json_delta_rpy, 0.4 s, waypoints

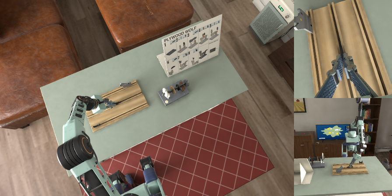R 601 -101 46, 0 -46 -89, -100 -1 0, 5. Base. Camera 270 -198 1153, 24 -11 -96, -43 -90 0

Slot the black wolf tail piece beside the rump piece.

{"arm": {"position": {"x": -3.1, "y": -19.9, "z": 57.0}, "grip": 0.00}, "base": {"forward": 0.0, "left": -0.1, "turn_left": 0.0}}
